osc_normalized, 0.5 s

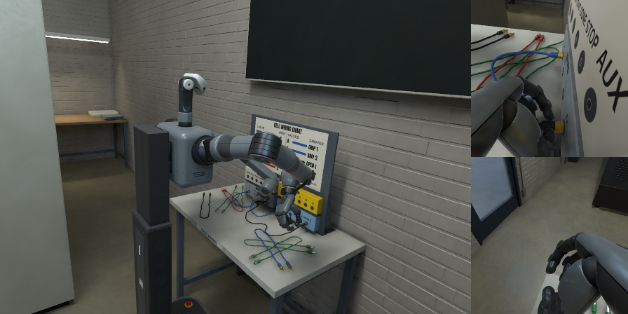R 292 -491 225, 19 -48 -86, -98 -4 -20, 8, tips 17 29 108, 25 63 109, 6 44 75, -13 40 67. L 620 43 45, 62 7 -79, 35 -91 20, 3, tips 16 -31 108, 25 -58 108, 6 -43 70, -13 -41 63. Base. Camera -541 -1182 807, 58 77 -27, 81 -58 6

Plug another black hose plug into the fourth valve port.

[0.001, -0.001, 0.003, 0.000, 0.000, 0.000, 0.82, 0.000, 0.000, 0.000, 0.000, 0.000, 0.000, 0.000, 0.000, 0.000, 0.000, 0.000, 0.000, 0.000, 0.000, 0.000, 0.000, 0.000, 0.000, 0.82, -0.004, 0.000, 0.000, 0.000, 0.002, -0.001, 0.000, 0.004, 0.023, 0.001, -0.001, 0.023, -0.001, 0.000, 0.002]
